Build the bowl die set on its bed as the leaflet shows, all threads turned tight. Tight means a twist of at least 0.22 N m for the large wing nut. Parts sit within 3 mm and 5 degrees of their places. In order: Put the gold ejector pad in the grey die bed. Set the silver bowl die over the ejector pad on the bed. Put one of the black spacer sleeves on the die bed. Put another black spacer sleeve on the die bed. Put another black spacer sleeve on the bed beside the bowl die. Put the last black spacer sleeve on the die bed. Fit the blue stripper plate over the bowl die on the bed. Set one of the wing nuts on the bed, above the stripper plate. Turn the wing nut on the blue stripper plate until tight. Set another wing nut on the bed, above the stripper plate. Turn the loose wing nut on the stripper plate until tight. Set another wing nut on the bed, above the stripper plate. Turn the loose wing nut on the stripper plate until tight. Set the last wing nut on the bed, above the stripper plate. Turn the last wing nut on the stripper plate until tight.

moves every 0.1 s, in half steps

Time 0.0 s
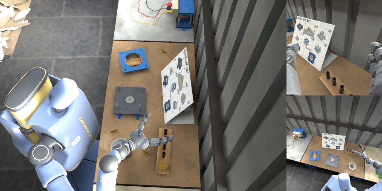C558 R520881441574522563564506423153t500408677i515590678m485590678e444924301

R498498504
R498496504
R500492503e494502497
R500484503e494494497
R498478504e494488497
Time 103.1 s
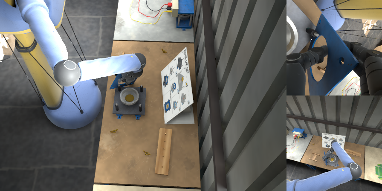C558 R463908545458578546446438556020t500479677i515521678m485522677e412785463

R496516452t500499500i500500501m500499501
R499522479499502501500
R500516500i500499500
Rt500503499
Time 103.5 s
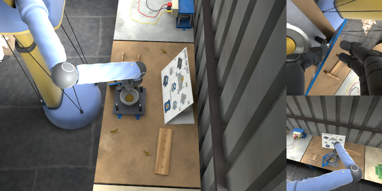C558 R463912538458577547448437557024t500475677i515521678m485521678e411786462

hold
Rt500504499
R496496501t500505498
R497496503500502500500
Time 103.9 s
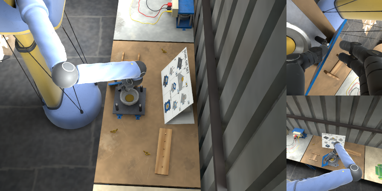C558 R463912538458578547448437558023t500476677i515520678m485521678e410786462

R497494506499504499500t500506498
R497492511497506497500
R495488515497510497500
R495486518496516496500t500505499
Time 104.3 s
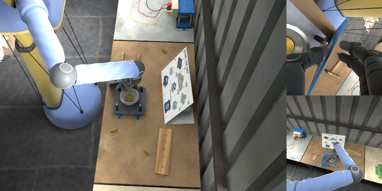C558 R462911539461579548450438561020t500478677i515520678m485521678e408786461

R494484522495518494500
R492482527493522496500
R492482529493524496500
R495484532492526494500
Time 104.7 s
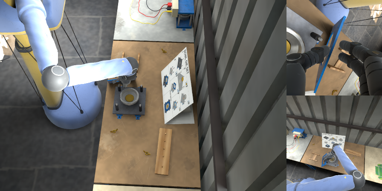C558 R462909544471582549459443571019t500480676i515520678m485521678e399786457

R496486534492526494500t500502499
R498488535492526494500t500501499
R500488535492526494500
R501490533492524497500t500500499
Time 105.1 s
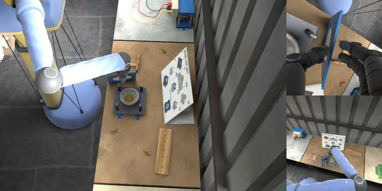C558 R462907550482586547469449581018t500480676i515520678m485521678e393786455

R501492530493522498500t500499500
R503494527494518497500
R502496523494514497500
R501496516496510498500
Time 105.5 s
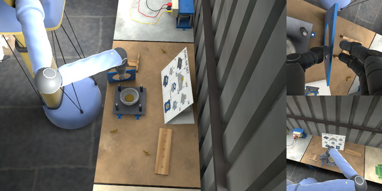C558 R463906556490589545481454587020t500479676i515520678m485521678e393787455

R501496513497506500500
R501498507499504499500t500500501
R498498504
hold
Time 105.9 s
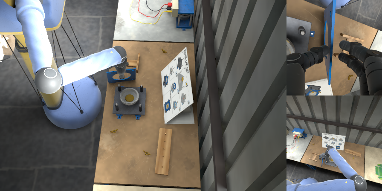C558 R464906558493590543485456589020t500478677i515520678m485521678e393787455

hold
hold
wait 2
R494496503
Rt500501499
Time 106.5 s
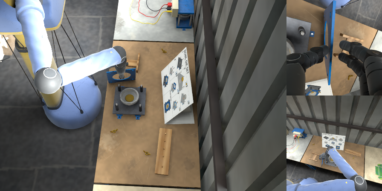C558 R463906558493590543485456589021t500478677i515520678m485521678e393787454

hold
hold
hold
R498498504492500500500e515492505
R498500507482500498500
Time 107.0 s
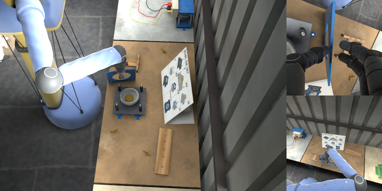C558 R463906558493591541485458589020t500478676i515520678m485521678e394786455

R501500510475500496500
R498502510472500496500
R498502510475500496500
R498502507480500497500
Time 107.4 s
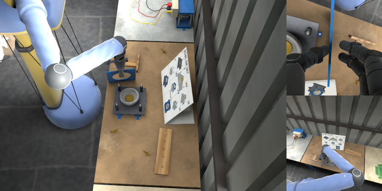C558 R463907559496597523484477596020t500478676i515520678m485521678e404785459

R498500504487500498500
Rt500501500
R497496503
Rt500500501i500496500m500495500
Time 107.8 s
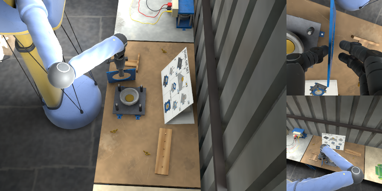C558 R463908558496598519484481597020t500478677i515520678m485521678e407785460

Rt500499500i500495500
Rm500494500
Ri500495500m500494500
Ri500495500m500494500
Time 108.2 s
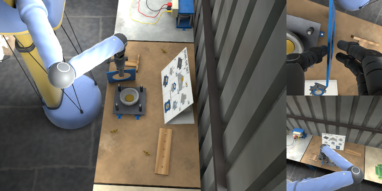C558 R463908559496598519484481597016t500476677i515514678m485514678e407785460

Ri500495500m500494500
Ri500495500m500494500
Ri500495500
Rt500503499i500499499m500498499
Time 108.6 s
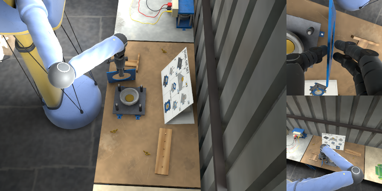C558 R463908559496598519484481597011t500476677i515509678m485508679e407785460

Rt500510497i500495498m500495497
Rt500517493i500491495m500489494
Rt500521491i500487493m500486493
hold
Rt500517493i500488495m500486494
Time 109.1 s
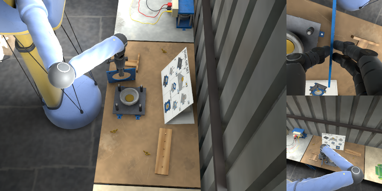C558 R463908559496598519484480597000t500483675i515505676m485504676e407785460

hold
hold
Rm500486493
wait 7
R498490504497500500500e497508497
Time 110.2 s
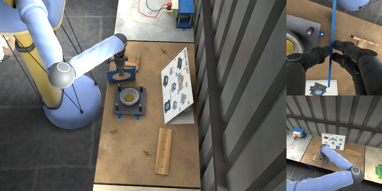C558 R463907559496598519484481597000t500482675i515505676m485504677e407785460

R497482506496500498500
R498476507494500500500
R498472507494500500500t500518492i500488494m500485493
R497476508496500498500
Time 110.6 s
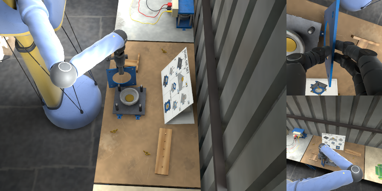C558 R463904559497599515484484597000t500483675i515506677m485504677e409785461

R498476507496500498500
R497478503i500486493m500484491
R499484501
hold
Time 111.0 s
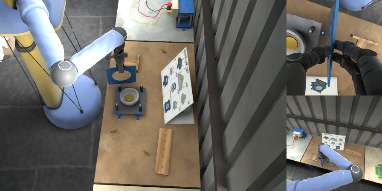C558 R463902560497599514484486598000t500483675i515505677m485504677e410784462

hold
R497478503
R497462503
R497444503501500499500
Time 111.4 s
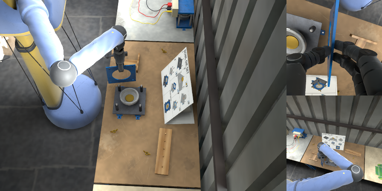C558 R463898559497599514484485598000t500483675i515505677m485504677e409783461

R497432503
R497424503503500500500e478472491
R499422501
R500420503500498500500
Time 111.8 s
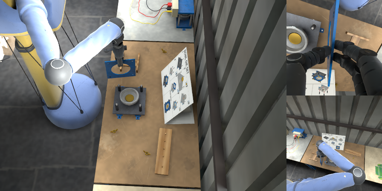C558 R463885560497599516484484597000t500483675i515505677m485504677e405778460

R500424500500492500500
R503448494496478498500e500472503
R505472490490466498500e518464510
R506486486485456495500e528470515
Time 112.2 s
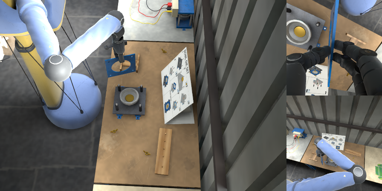C558 R464875557496599511466488593000t500483675i515505677m485504677e407772460

R506490483483448494500e525474515
R506492483483444491500e519458515
R502490482485444490500e510448513
R503488480486444488500e497462503
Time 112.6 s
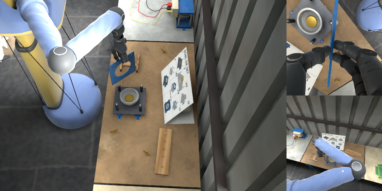C558 R466875552501600499431501572000t500483675i515505677m485504677e412763464

R502492479486442485500e485484495
R503492480488444484500e475502488
R505490482491444484500e460512478
R503490480493442484500e446524472
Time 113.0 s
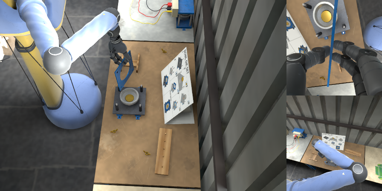C558 R468875547513599495408513537000t500482675i515505677m485504677e408761462

R505492482493442484500e436530464
R503492483496442484500e427530467
R505494487499442487500e419540464
R506492489500442489500
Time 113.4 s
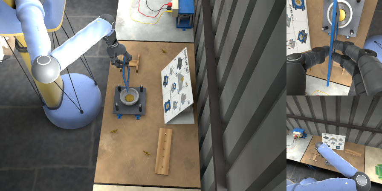C558 R469875544522598500402522499000t500482675i515505676m485504677e395768456

R507492490500442489500
R509494492502442490500
R507494493502440493500
R509494492503440494500
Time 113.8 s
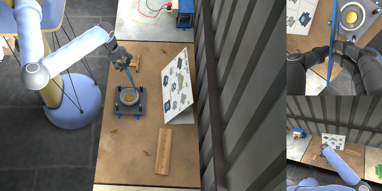C558 R472875542524596513416527454000t500482676i515505676m485504677e383774452

R510492493504440493500
R510492493504440493500
R509494495504440493500
R509494495506442495500
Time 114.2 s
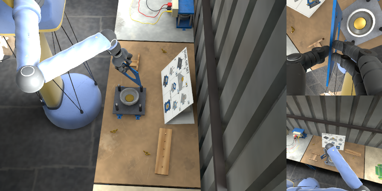C558 R474875540519595526445532423000t500482676i515505676m485504677e377777450

R510494493504442496500e496496498
R510494493504446496500e507492502
R509492495506454497500
R504494496504462499500
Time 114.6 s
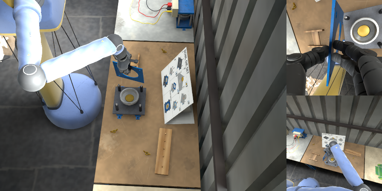C558 R477876539509593535477536409000t500482676i515505676m485504677e379775451

R503494497504468499500
R501492499504478499500
R500492500503484500500
R499492501501492499500
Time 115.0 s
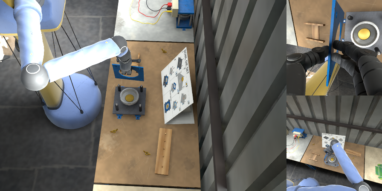C558 R477876538503593537492537408000t500482676i515505676m485504676e382775451

hold
R497492503
hold
R499494501
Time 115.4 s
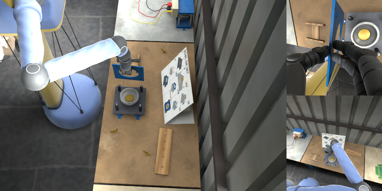C558 R477876539504593537492537408000t500482676i515505676m485504676e382775451

R500504500501496501500
R503514497501492501500
R504522499500490500500e517498506
R503528497501492499500
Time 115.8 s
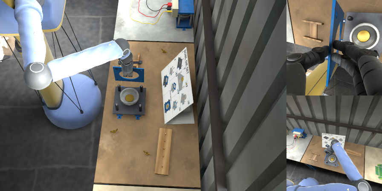C558 R478881538501593537497537407000t500482676i515505676m485504676e385774452

R501528499501496499500
R499530499
R497530497
R496526493
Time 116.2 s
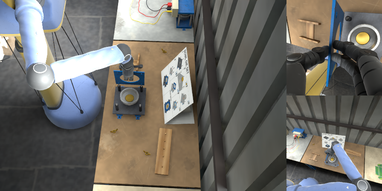C558 R479889537501593538498538407000t500482676i515505676m485504676e387776453

R498516486503500500500
R496506479504500499500
R496500476504500499500
R495500474507500499500
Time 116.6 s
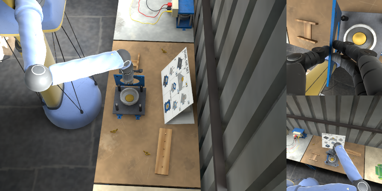C558 R479892532501592540499540408000t500482676i515505676m485503676e385778452

R495500474508500500500e482502495
R495504472511500500500
R498506469517500500500
R494512464521500499500
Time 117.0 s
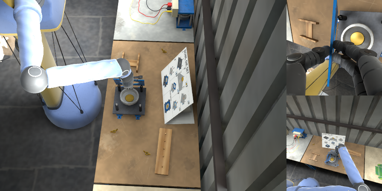C558 R478894527501588547499547412000t500482676i515505676m485504676e380779451

R495516460526500498500
R494520459527500499500
R495524460527500499500
R495526463527502499500
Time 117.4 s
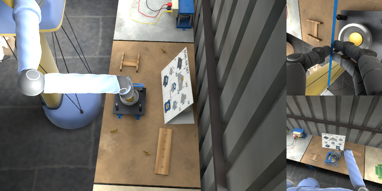C558 R478900518501576565499565424000t500483675i515505676m485504677e376782450

R495528466530502499500
R494532467530500499500
R494534470528500498500
R494536473528500498500
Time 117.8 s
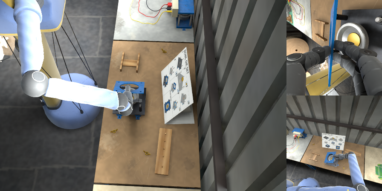C558 R478908512502560580499580440000t500483675i515505676m485504677e379786450

R495538474527500499500
R496538479527500499500
R496534484524500499500
R495528489518502499500
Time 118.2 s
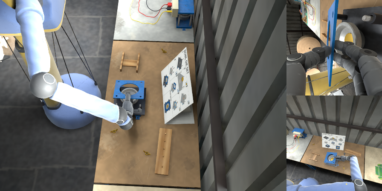C558 R478916508501544590500590456000t500483675i515505677m485504677e386792453

R495518494513502499500
R494510497508500500500
R496504498
hold
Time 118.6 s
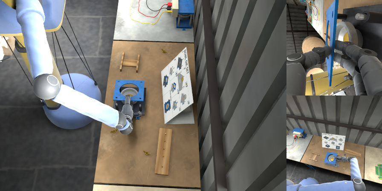C558 R477919507501539592499592461000t500483675i515505677m485505677e388796454

hold
hold
R497496497500502500500
R497498491501502499500
R496500487503502500500
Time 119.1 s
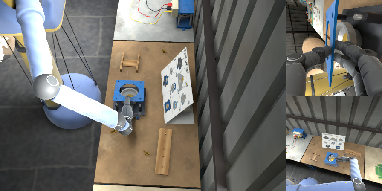C558 R477919506503538593500593462000t500483675i515505677m485505677e388797454

R495500486
R496500487501502501500
R497498491501502499500
R497498491
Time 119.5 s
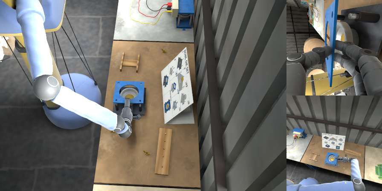C558 R477920504503536593499593464000t500483675i515505677m485505677e388798454

R496498490
R497498491501500501500
R496498493t500517493i500485493m500482491
R497496497
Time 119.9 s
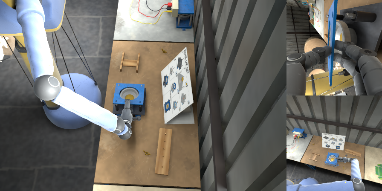C558 R477921502503536593498593464000t500484675i515505677m485505677e388799454

hold
hold
R497496497501500499500
R499500496
R497504494
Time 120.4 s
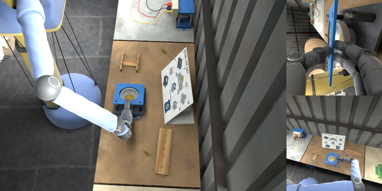C558 R477921502503535594499594465000t500484675i515506677m485505677e389800454

R497506494
R496506496503500500500
R497504497
R497504497
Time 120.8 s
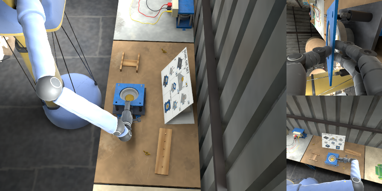C558 R477924502503534594499594466000t500484675i515506677m485505678e390802455

R497504497
R497504497
R497504497501500499500
R497506497503500500500
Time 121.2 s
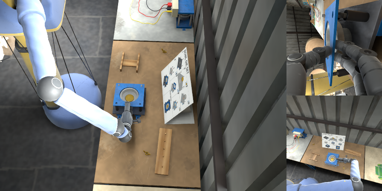C558 R477926501503533594499594467000t500484675i515506677m485505678e390804455

R499506499
R499506499t500515493i500484491m500480489
R497506500
R497506500501500499500
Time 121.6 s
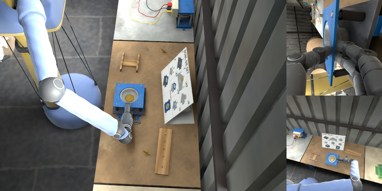C558 R477928501503532595499595468000t500484675i515506677m485505678e392806456

R497506500
R497508500
R499506501500500500500
R497504503
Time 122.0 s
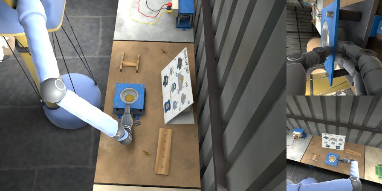C558 R477931501503531595499595469000t500484675i515506677m485505678e392809457

hold
hold
R497494503500500500500
hold
R499494501
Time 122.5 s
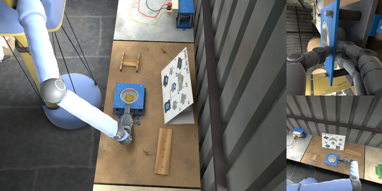C558 R477931501503530595499595470000t500484675i515506677m485505678e392810457

hold
R497494503500500500500
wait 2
Rt500514495
Ri500484492
R499498501t500507498i500492497m500490496
R499498501497500500500t500500499i500501500m500501500
R499498501t500499500i500502500m500502500
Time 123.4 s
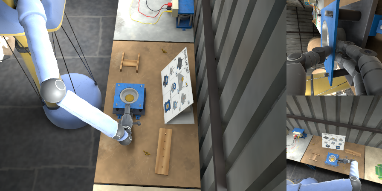C558 R477931501503530595499595470001t500483675i515506678m485506678e392810457

Rt500498500i500503500m500503500
Rt500497500i500503500m500503500
Rt500492500i500512500m500512500
Rt500490501i500512500m500513500
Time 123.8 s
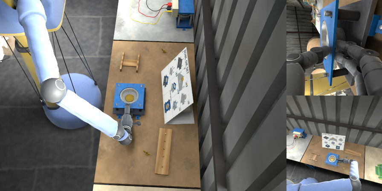C558 R477931501503531595499595469010t500478675i515511678m485511678e393809457

Rt500493501
Rt500499501
Rt500504500
Rt500505500
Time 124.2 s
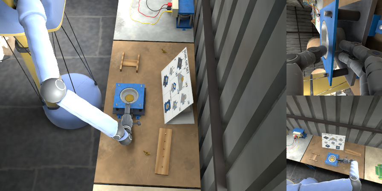C558 R477931501503531595499595469025t500473676i515521678m485521678e393809457

hold
hold
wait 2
R499494501
R499492501i500501500
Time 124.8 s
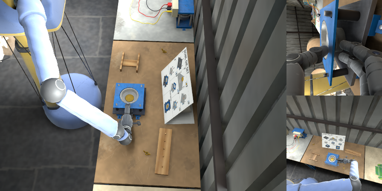C558 R477931501503531595499595469022t500477676i515521678m485521678e393809457

R497490503
R496492493497500500500
R496492476496500501500
R497490462494500500500
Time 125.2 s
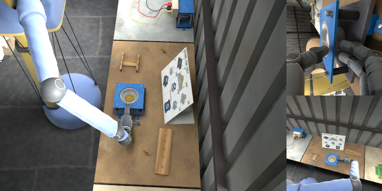C558 R477930499503532595499595468022t500477676i515522678m485521678e392808457

R496490457494500500500
R491486462489508500500
R485478467483516502500
R475468468476526504500
